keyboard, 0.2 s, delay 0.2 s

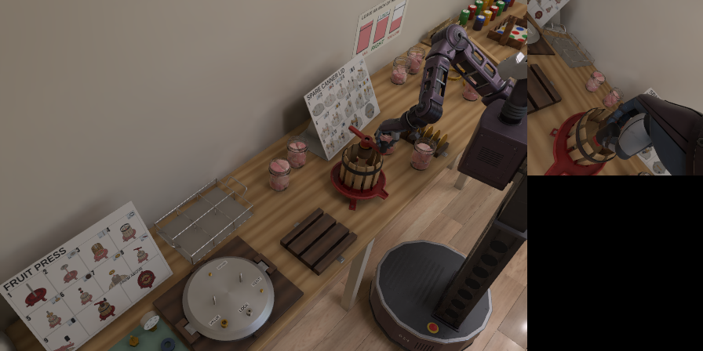R 411 1041 1098, -2 100 0, -86 -1 51, 16, tips 13 24 104, 21 53 105, 5 53 104, -8 35 48, -18 35 43. Base. Camera 1331, 0 74 68, 100 0 0

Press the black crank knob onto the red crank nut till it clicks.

> a1 r6 x13 thumb -3 -12 14 index 1 7 5 middle 1 7 5 ring 0 1 -2 little 0 1 -1
